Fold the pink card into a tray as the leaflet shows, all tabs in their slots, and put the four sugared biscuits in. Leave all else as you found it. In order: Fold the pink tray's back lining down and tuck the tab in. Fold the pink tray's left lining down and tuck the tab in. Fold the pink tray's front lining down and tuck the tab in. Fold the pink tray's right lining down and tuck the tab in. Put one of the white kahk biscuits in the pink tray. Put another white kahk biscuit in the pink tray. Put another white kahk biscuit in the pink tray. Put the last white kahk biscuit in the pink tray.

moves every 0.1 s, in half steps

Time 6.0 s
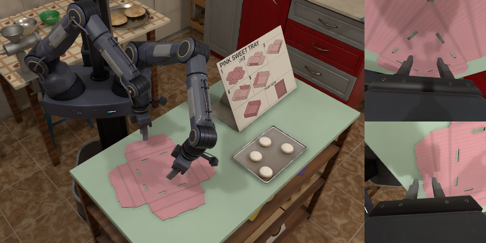C544 R464760499503600491534490406032e414654545 L493759456458589515467500406060e510676519

L498498502
hold
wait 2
R496496502 L498496502
hold
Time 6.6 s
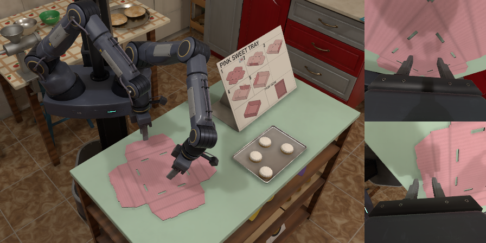C544 R464760499503600491534490406032e414654545 L493758456457589515467500406060e510676520

L496496502
hold
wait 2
R498510502 L500512504
R498522502 L500526506502498500500
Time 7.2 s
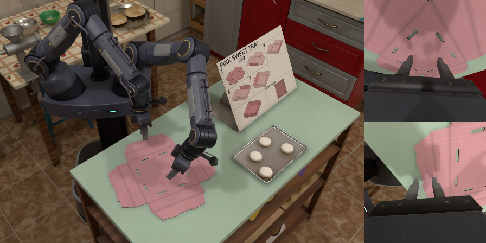C544 R464761499503600491534490406032e414654545 L492759456457589515467500406060e510676520

R500530500 L500532506
R502528496 L498528504500500500500
R502520496 L498522502
R502508494 L498516500
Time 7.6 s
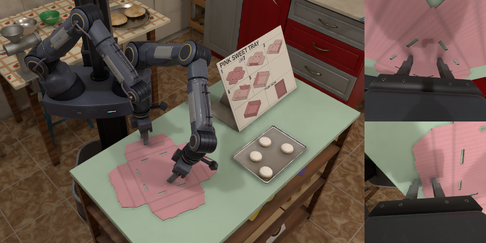C544 R464766499503600491534491406032e416657543 L493765457457589515467500406060e511679519

R505506490
R509504482
R509500482
R503494490498502496500 L498514502
